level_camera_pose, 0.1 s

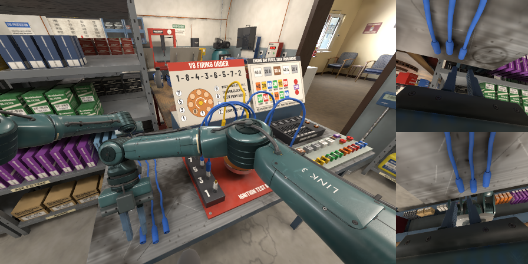R -154 402 154, 19 85 -48, 92 1 38, 23. L -330 401 585, -27 71 65, -92 0 -38, 23. Base. Camera 1342, 0 55 83, 100 0 0
R462600288519585452592501538023 L418600396473571565408500462023 B500500500

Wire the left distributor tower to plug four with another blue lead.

R461601289518586452593502538023 L418601396473571566407500462023
